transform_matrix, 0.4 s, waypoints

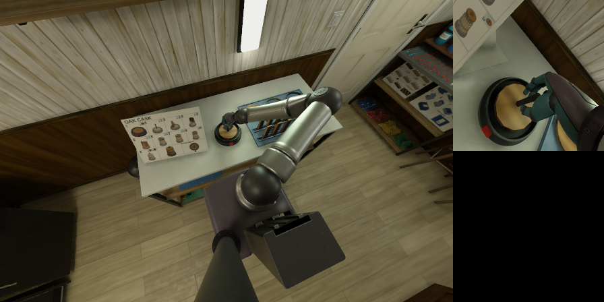R 532 -76 100, 0 0 -100, 95 31 0, 23, tips 15 28 124, 24 66 125, 6 66 125, -10 40 66, -21 39 59. Base. Camera 0 131 919, 41 -15 -90, -35 -94 0
matrix: -0.314 0.949 0.003 0.532 0.949 0.314 -0.001 -0.076 -0.002 0.002 -1.000 0.100; gripper: 0.023; thumb: 0.015 0.028 0.124; index: 0.024 0.066 0.125; middle: 0.006 0.066 0.125; ring: -0.010 0.040 0.066; little: -0.021 0.039 0.059
base: 0.000 0.000 0.000

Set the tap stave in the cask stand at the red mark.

matrix: -0.162 0.987 0.004 0.529 0.987 0.162 -0.003 -0.089 -0.003 0.003 -1.000 0.196
